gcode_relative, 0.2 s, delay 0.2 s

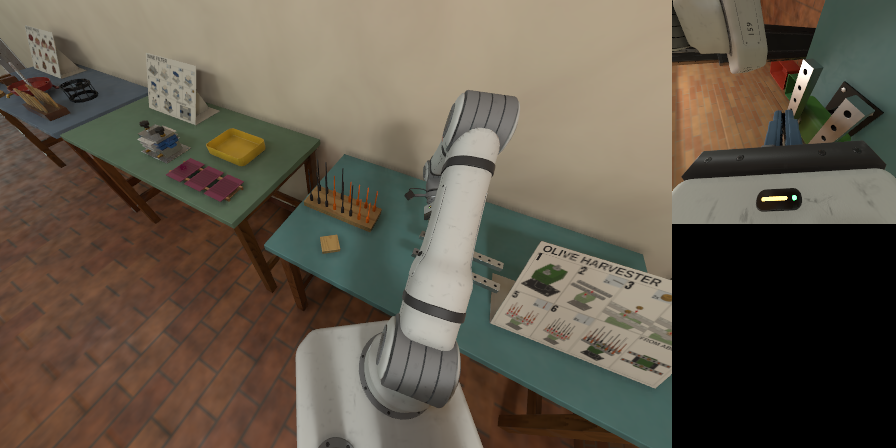R 378 -221 189, -86 13 -50, 50 -4 -87, 4. Base. Camera -1 141 807, 61 -7 -79, -12 -99 0

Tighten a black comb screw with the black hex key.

G91 G1 X15.6 Y-8.0 Z-1.1 A-0.2 B0.1 C-12.0 S0.0
